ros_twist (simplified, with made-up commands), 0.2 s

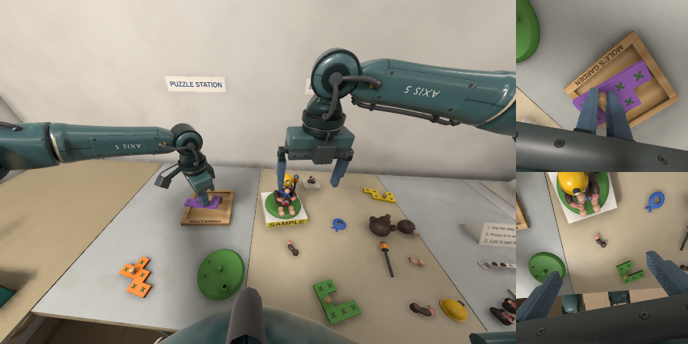R 396 -128 238, 0 0 -100, 0 -100 0, 110. L 486 145 93, 0 -1 -100, 83 56 0, 12. Base. Camera 115 -5 489, 79 -4 -62, -5 -100 0

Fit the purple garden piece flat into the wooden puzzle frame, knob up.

right_twist: {linear: {x: 0.000, y: 0.000, z: 0.000}, angular: {x: 0.00, y: 0.00, z: 0.00}}
right_gripper: {position: 0.110}
left_twist: {linear: {x: -0.001, y: -0.055, z: -0.080}, angular: {x: 0.01, y: -0.02, z: 0.41}}
left_gripper: {position: 0.000}
cmd_vel: {linear: {x: 0.000, y: 0.000}, angular: {z: 0.00}}
